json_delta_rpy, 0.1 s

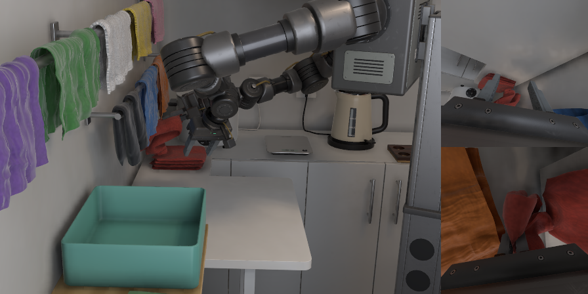R 715 -35 145, 84 37 -39, -36 -16 -92, 7. L 505 157 126, 50 -28 -82, 62 77 12, 60. Base. Camera -232 1596 645, 40 -87 -30, -91 -42 1

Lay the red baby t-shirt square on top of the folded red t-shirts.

{"right": {"position": {"x": -4.7, "y": -2.4, "z": -2.8}, "rotation": {"roll": 0.2, "pitch": -0.5, "yaw": 0.0}, "grip": 0.06}}
